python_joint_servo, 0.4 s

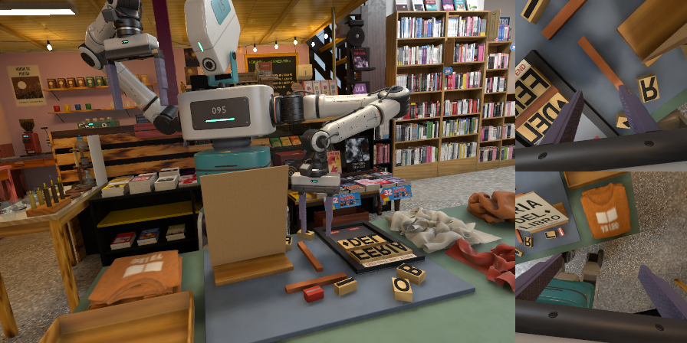R joints 155 34 -114 99 -37 100 -122, 338 -156 483, 0 0 -100, 0 -100 0, 128. L joints 91 82 -115 139 72 -73 50, 277 299 87, 1 -3 -100, -17 -99 3, 59. Torso joints 394. Base. Camera 1018 297 423, -96 -20 -20, -19 98 -8
right.servo_j([2.698, 0.590, -1.989, 1.726, -0.649, 1.737, -2.130])
right.gripper.move(0.128)
left.servo_j([1.591, 1.430, -2.003, 2.427, 1.258, -1.271, 0.871])
left.gripper.move(0.059)
torso.move(0.394)
base.move(0.000, 0.000, 0.000)

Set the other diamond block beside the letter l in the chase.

right.servo_j([2.698, 0.590, -1.989, 1.724, -0.648, 1.738, -2.130])
left.servo_j([1.628, 1.235, -2.074, 2.406, 1.239, -1.260, 0.753])
